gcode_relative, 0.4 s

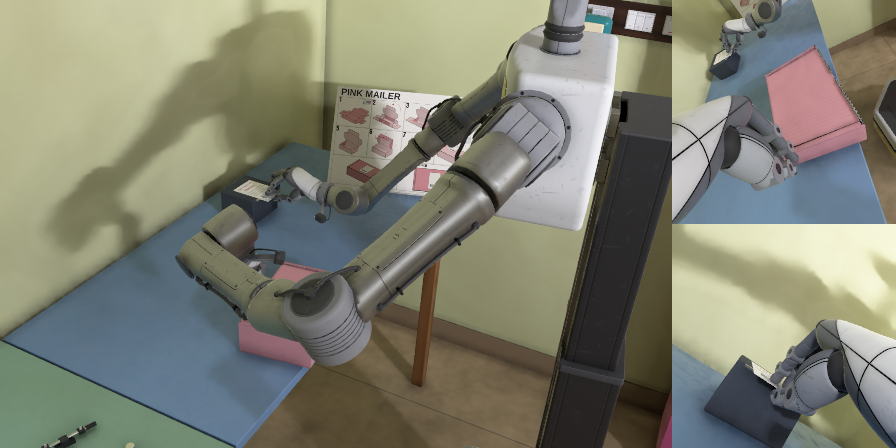R 742 -352 79, 78 -15 -61, 60 -11 79, 5, tips 17 40 135, 25 61 137, 7 62 135, -11 59 131. L 533 231 156, -3 15 -99, -23 96 15, 0, tips 18 -44 134, 25 -55 136, 7 -53 135, -11 -56 131. Base. Camera 9 1306 1051, 27 -82 -51, -94 -33 3

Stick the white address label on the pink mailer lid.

T1 G91 G1 X-0.3 Y0.2 Z0.3 A0.0 B0.0 C0.0 S0.0
T1 M100 (thumb) 5.0 38.9 -23.5
T1 M100 (index) -4.6 -22.6 -13.2
T1 M100 (middle) -0.8 -15.0 -7.6
T1 M100 (ring) 0.0 -8.5 -3.4
T2 G91 G1 X-0.2 Y0.4 Z0.0
